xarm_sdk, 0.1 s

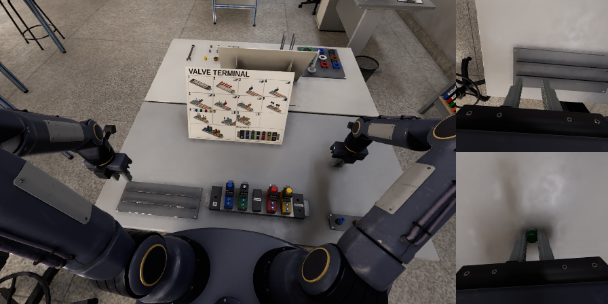R 499 -401 14, -1 0 -100, -2 -100 0, 17. L 302 383 134, -1 0 -100, -1 -100 0, 32. Base. Head 6 57. Camera 43 7 737, 54 5 -84, 10 -100 0
right.set_servo_cartesian([498.7, -400.9, 14.1, 179.8, 0.3, -0.9])
right.set_gripper_position(133)
left.set_servo_cartesian([302.1, 382.9, 133.7, -179.8, 0.3, -0.4])
left.set_gripper_position(247)
base.move(0.0, 0.0, 0.0)
head.move(5.6, 56.7)

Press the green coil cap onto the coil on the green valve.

right.set_servo_cartesian([499.1, -400.5, 14.8, 179.8, 0.3, -0.8])
right.set_gripper_position(0)
left.set_servo_cartesian([302.1, 382.9, 133.7, -179.8, 0.3, -0.3])
